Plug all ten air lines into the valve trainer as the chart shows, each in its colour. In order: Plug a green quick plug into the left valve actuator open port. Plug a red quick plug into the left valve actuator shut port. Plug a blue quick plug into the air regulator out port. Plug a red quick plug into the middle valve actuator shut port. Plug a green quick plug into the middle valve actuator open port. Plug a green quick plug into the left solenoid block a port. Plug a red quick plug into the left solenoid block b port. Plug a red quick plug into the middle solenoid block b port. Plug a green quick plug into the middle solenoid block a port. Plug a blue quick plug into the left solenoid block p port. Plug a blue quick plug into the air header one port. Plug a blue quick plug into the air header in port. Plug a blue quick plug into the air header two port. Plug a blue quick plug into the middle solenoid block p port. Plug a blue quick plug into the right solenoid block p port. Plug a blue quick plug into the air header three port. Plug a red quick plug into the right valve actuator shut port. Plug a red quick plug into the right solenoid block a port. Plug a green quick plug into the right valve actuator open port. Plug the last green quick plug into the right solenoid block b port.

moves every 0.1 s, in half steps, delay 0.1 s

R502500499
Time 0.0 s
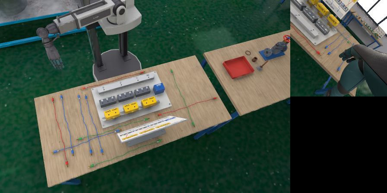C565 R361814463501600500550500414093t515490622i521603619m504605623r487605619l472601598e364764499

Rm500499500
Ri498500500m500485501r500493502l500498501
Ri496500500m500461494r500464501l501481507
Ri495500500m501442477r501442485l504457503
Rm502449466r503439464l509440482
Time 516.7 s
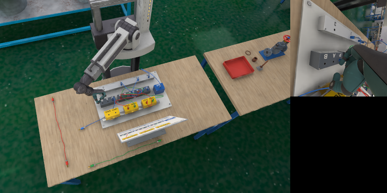C565 R442844396538579452546529584010t518528604i518568605m506536587r492532578l482532571e427789415

R466512453507476544500
R467512450507474544500
R469514449507474544500
R469516449509474543500
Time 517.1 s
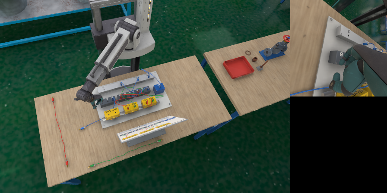C565 R433847386519591462519535592010t518528604i518568605m506536587r492532578l482532571e434787401

R468518448509474543500
R470520445509474543500
R471522442511474543500
R473524442510472541500
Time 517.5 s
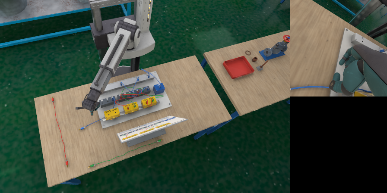C565 R425851376497596471491529595010t518528604i518568605m506536587r492532578l482532571e443791386

R473526442510472541500
R475528441512472540500
R474530439514472540500
R476534440514472538500
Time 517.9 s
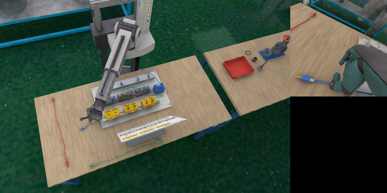C565 R418856364476594477465514593010t518528604i518568605m506536587r492532578l481532571e451800373

R478536444514474533500
R484538457511480526500
R492536471509486518500
R496522484
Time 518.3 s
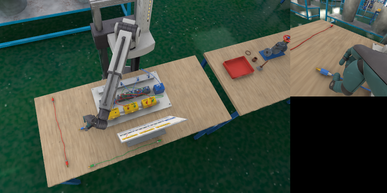C565 R414863355462590480450498587010t518528604i518568605m506536587r492532578l482532571e456812365

R498510494501498504500
R500502500
hold
hold
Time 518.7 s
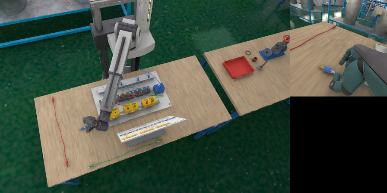C565 R414865354461590480450497586010t518528604i518568605m506536587r492532578l482532571e456814364

hold
R489514493497500499500t500503500i500497500
R479526488494500496500t500502500i500499500
R481532490t500504499i500496499m500499498r500499498l501500498
R489530493t500502500i500498500m500500501r500499500l501500500
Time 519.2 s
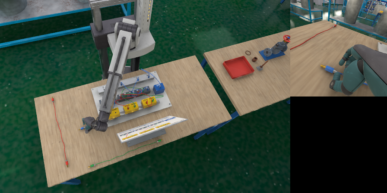C565 R411868353462590478450500586007t518530604i518566605m506536587r492532578l482532571e453817363

R497524497t500500499i500498500m500500501
R499518498t500504499i501495498m500499498r500499498l501500499
R502510499t500501500i500499500m500501500r499500500l500501501
Rt500501500i500498499m500501500r499500500l500501500
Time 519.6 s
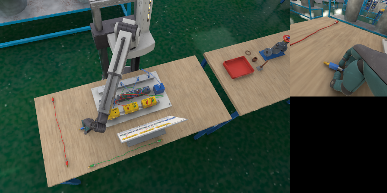C565 R410873352462590478450500586001t518533603i519562603m506535585r492531577l482532569e452821363

Ri499502502m500501502l500501502
Rt499499501i499503502m500500501
Rt499500501i500500501
Rt499504501i500496500
hold
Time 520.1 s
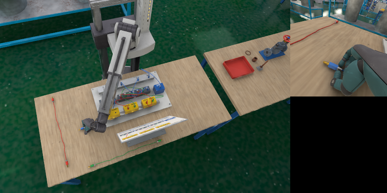C565 R410873352462590478450500586000t518534603i519561604m506536587r491531578l481532570e453820363

Rt500504501i501496500
Rt500503500i501496499
Rt499500500i500498499l501500500
Rt500503497i501496497m500499497r500499497l501499498
